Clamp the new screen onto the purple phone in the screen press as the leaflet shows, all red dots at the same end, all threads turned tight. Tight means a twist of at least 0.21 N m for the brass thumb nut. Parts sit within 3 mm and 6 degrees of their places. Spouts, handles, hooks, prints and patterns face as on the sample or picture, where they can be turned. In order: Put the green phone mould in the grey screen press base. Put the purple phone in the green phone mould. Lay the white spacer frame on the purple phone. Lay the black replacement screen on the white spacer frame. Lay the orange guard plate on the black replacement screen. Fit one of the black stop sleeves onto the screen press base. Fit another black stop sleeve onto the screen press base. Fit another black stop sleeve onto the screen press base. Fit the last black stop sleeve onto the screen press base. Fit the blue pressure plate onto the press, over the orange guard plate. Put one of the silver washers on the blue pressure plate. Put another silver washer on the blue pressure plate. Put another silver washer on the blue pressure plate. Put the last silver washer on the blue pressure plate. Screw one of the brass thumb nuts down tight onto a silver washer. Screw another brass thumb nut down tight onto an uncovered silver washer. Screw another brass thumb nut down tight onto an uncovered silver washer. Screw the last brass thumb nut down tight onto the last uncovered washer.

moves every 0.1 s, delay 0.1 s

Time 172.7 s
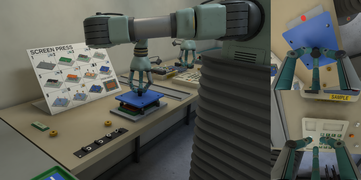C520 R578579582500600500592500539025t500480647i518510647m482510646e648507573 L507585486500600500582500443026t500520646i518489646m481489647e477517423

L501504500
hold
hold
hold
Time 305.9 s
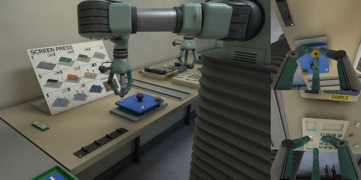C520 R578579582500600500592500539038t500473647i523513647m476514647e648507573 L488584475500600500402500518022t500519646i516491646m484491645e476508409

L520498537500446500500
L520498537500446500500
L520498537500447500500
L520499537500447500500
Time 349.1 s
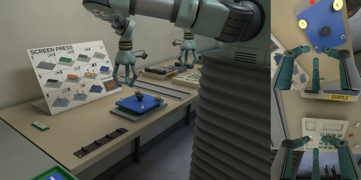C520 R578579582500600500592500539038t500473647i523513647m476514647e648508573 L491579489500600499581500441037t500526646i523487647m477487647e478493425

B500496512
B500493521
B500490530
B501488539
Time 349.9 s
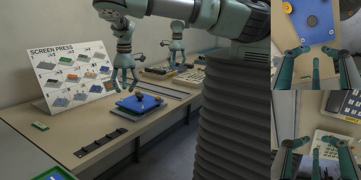C520 R556579577500600500581500558038t500473647i523513647m476514647e626508583 L491579467500600499591500459037t500526646i523487647m477487647e492493402

B502477573
B502476578
B502475581
B503474583
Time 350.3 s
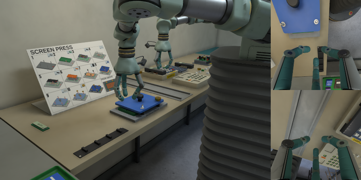C520 R537579568500600500569500573038t500473647i523513647m476514647e608508588 L494579448500600499597500478037t500526646i523487647m477487647e505493387

B503474584
B503474585
B502474584
B502475581
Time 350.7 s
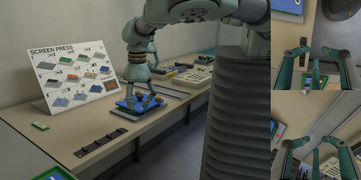C520 R516579553500600500549500587038t500473647i523513647m476514647e580508589 L504579426500600499600500502037t500526646i523487647m477487647e529493369

B502476577
B502478573
B502479569
B501481563
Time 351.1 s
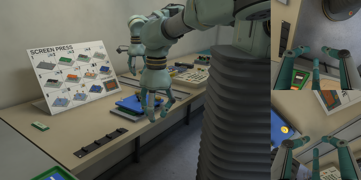C520 R502579535500600500528500596038t500473647i523513647m476514647e555508584 L518578408500600499597500524037t500526646i523487647m477487647e556493358

B501483555
B501485547
B501488539
B500490531
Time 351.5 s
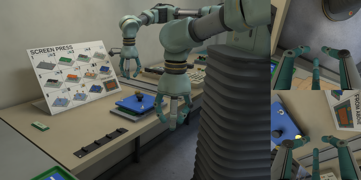C520 R493579519500600500512500599038t500473647i523513647m476514647e535508575 L530578397500600499592500540037t500526646i523487647m477487647e579493354

B500493522
B500496512
hold
hold
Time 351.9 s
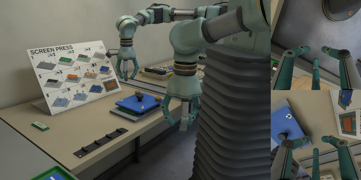C520 R491579515500600500507500600038t500473647i523513647m476514647e531508573 L534578395500600499590500544037t500526646i523487647m477487647e585493353

R503499511500499500500
R505500524500498500500
R508500542500496500500
R510501556500495500500
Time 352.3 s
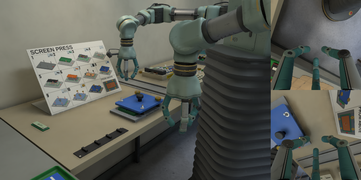C520 R492579519500600500506500600038t500473647i523513647m476514647e532507575 L534579394500600499590500544037t500526646i523487647m477487647e584493354

R511501565500494500500
R512501569500494500500
R512501570500494500500
R512502571500494500500
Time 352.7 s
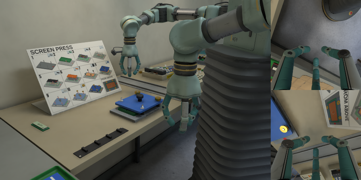C520 R495580539500600500500500600038t500473647i523513647m476514647e540507589 L534578395500600499590500544037t500526646i523487647m477487647e584493353

R513502571500494500500
R513502571500494500500
R513501571500494500500
R512501571501494500500
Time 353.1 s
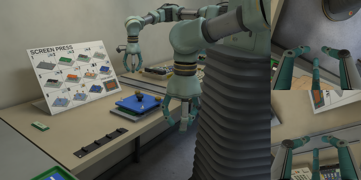C520 R499581561500600499493501600038t500473647i523513647m476514647e552507603 L534578395500600499590500544037t500526646i523487647m477487647e584493354

R513501571501494500500
R513502571501493500500
R512501571500493500500
R512501571500493500500
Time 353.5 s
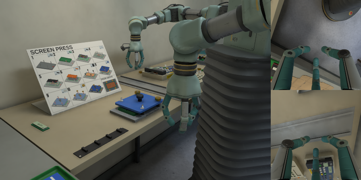C520 R503582583500600500486500599038t500473647i523513647m476514647e564507613 L534578395500600499590500544037t500526646i523487647m477487647e584493354

R512501571500494500500
R513501571501494500500
R513501570501494500500
R513501570501494500500
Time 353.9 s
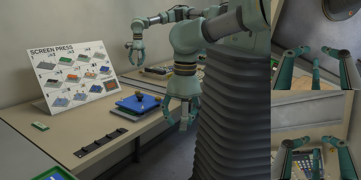C520 R506583606500600499480501598038t500473647i523513647m476514647e573508618 L534578395500600499590500544037t500526646i523487647m477487647e584493354

R513502570501494500500
R512504569501494501500
R511513563501494501500
R510523553500495500500
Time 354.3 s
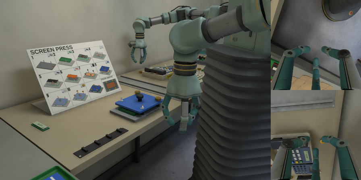C520 R510584628500600500473500596038t500473647i523513647m476514647e578510621 L534578395500600499590500544037t500526646i523487647m477487647e584493354

R508529536500496500500
R505529520
R503520508
R501510502
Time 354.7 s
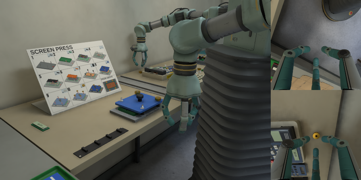C520 R512593640500600499469501595038t500473647i523513647m476514647e577512620 L533578395500600499590500544037t500526646i523487647m477487647e584493354

hold
hold
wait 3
R501498498
R501498497
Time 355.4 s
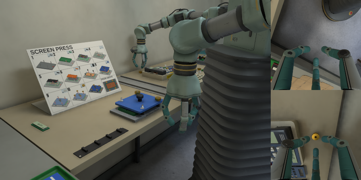C520 R512595640500600500469500595038t500473647i523513647m476514647e576513619 L534578395500600499590500544037t500526646i523487647m477487647e584493354

hold
hold
hold
R501507499
R501516499
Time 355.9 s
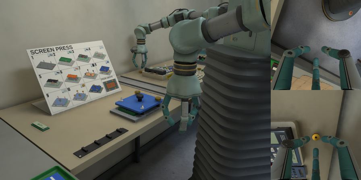C520 R512595639500600500469500595038t500473647i523513647m476514647e576513619 L534578395500600499590500544037t500526646i523487647m477487647e584493354

R501521499501500500500
R500521499
R500517499
R501514499
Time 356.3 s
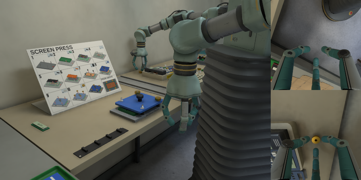C520 R512601639500600500469500595038t500473647i523513647m476514647e574515618 L534578395500600499590500544037t500526646i523487647m477487647e584493354

hold
R502504499
hold
hold
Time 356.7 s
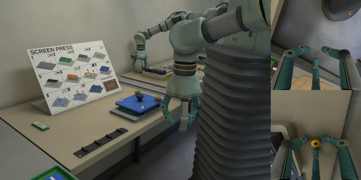C520 R511605640500600500469500595038t500473647i523513647m476514647e573517618 L534578395500600499590500544037t500526646i523487647m477487647e584493354

R501498499
Re495499498
hold
hold
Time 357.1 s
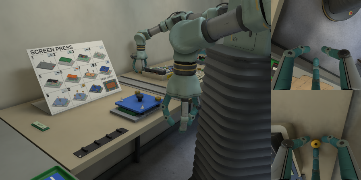C520 R512605639500600500469500595038t500473647i523513647m476514647e573517618 L534578395500600499590500544037t500526646i523487647m477487647e584493354

hold
hold
Rt500504500i496498500m503498500
Rt500505500m504498500
Rt500505500i495497500m504498500
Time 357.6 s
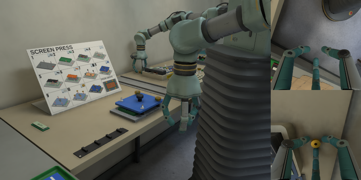C520 R511605639500600500469500595035t500475647i522513647m478513647e572517617 L534578395500600499590500544037t500526646i523487647m477487647e584493354

Rt500505500i495497500m504498500
Rt500505500i495497500m504497500
Rt500505500i495497500m504497500
Rt500501499i498499499m501499499
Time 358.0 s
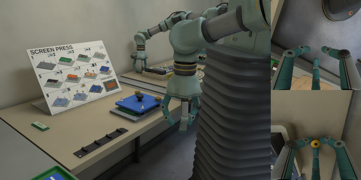C520 R511605639500600500469500595025t500480647i517510647m481511647e572517617 L534578395500600499590500544037t500526646i523487647m477487647e584493354

Rt500505498i494496497m506496497
Rt500509496i489493494m511494494
Rt500512495i486492492m514492493
R501497499t500511495
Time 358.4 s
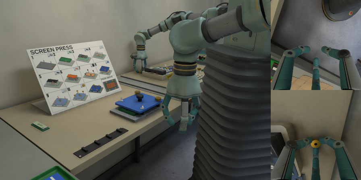C520 R511605639500600500469500595022t500481647i516509647m482510646e572517617 L534578395500600499590500544037t500526646i523487647m477487647e584493354

R501491499
R501482499
R502468499i488492493
R502455497
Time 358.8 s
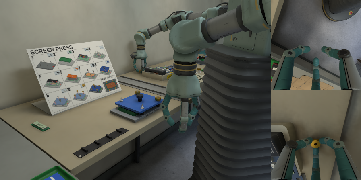C520 R511602639500600500469500595021t500481646i515509646m483510646e574515618 L534578395500600499590500544037t500526646i523487647m477487647e584493354

R502448484500496500500
R501449468500491500500
R501462449500484500500
R500476437500480500500
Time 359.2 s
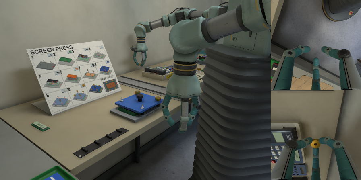C520 R511590636500600500466500594021t500481646i515509646m483510646e578511621 L534578395500600499590500544037t500526646i523487647m477487647e584493354

R500489429500478500500
R501495426500477500500
R501497425500477500500e486495494 Le498502501
R501498424500476500500
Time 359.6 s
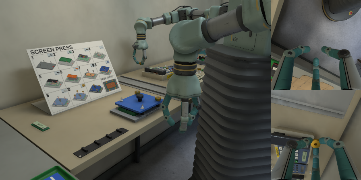C520 R511584612500600501443499582021t500481646i515509646m483510646e579509621 L534578395500600499590500544037t500526646i523487647m477487647e584493354

R501498425500476500500
R501498425499476499500i489491494
R501499425499477499500
R501499425499477500500
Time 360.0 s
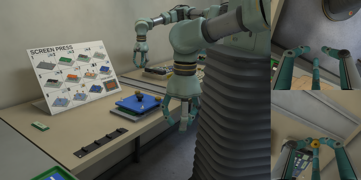C520 R511584592500600501426499567021t500481646i515509646m483510646e574508619 L534578395500600499590500544037t500526646i523487647m477487647e584493354

R501499425500477500500
R501498425500476500500
R501498424500476500500e456495467
R501498424499476500500e454494461
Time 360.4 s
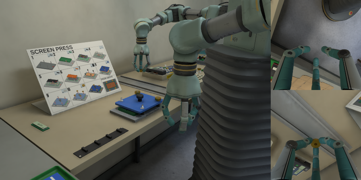C520 R510584568500600501412499547021t500481646i516509646m483510646e563507612 L534578395500600499590500544037t500526646i523487647m477487647e584493354

R501499425499476500500
R501499425499476500500
R502499425500476500500
R501498425500477500500
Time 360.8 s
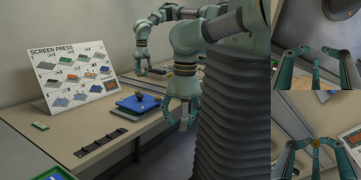C520 R510584542500600500402500519021t500481646i516509646m483510646e546505596 L534579395500600499590500544037t500526646i523487647m477487647e584493353

R501499426500477500500
R501499426499477500500
R501499426499476500500
R501499425500476500500
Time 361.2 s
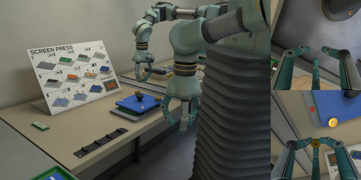C520 R509584521500600501400500497021t500481646i516509646m483510646e536505583 L534579395500600499590500544037t500526646i523487647m477487647e584493353

R501499425500476500500
R501499425500476500500
R501499426499477500500
R501498427499477500500
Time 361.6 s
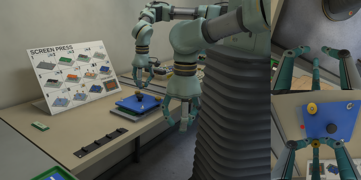C520 R509584495500600501405500468021t500481646i516509646m483510646e526505557 L534579395500600499590500544037t500526646i523487647m477487647e584493353

R501498428499477500500
R501500432499478500500
R501506447500483501500
R501512465500489501500
